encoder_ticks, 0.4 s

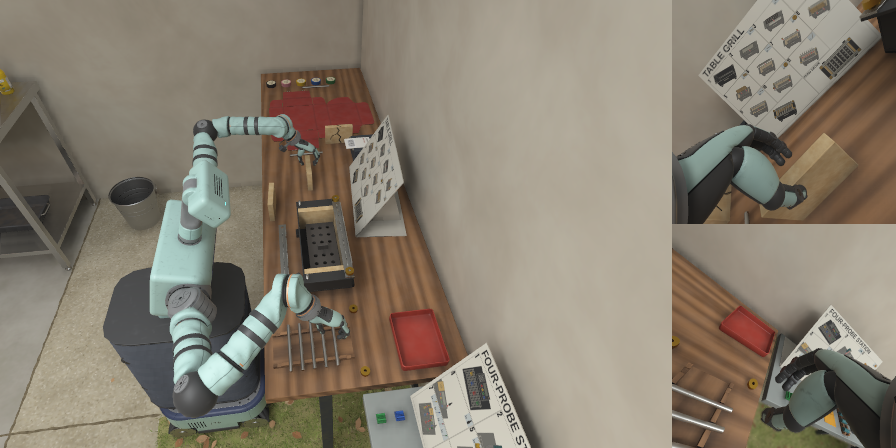R joints 131 105 -85 121 120 -104 94, 490 -348 1051, 0 0 -100, 95 -31 0, 32, tips 13 17 105, 20 62 105, 5 62 105. L joints 106 120 -86 106 118 -63 28, 495 494 958, 0 0 -100, -100 0 0, 36, tips 13 -16 104, 20 -64 105, 5 -64 105. Torso joints 122. Base. Camera 432 -904 2026, 9 69 -72, 99 -13 0
3541,3244,1086,3420,3410,863,3116,32,13,17,105,20,62,105,5,62,105,3257,3418,1064,3257,3392,1327,2362,36,13,-16,104,20,-64,105,5,-64,105,122,0,0,2048

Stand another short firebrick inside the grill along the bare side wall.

3541,3245,1086,3420,3410,863,3116,33,13,17,105,20,62,105,5,62,105,3243,3421,1050,3266,3376,1361,2351,24,13,-16,104,20,-62,105,5,-62,105,122,0,0,2048
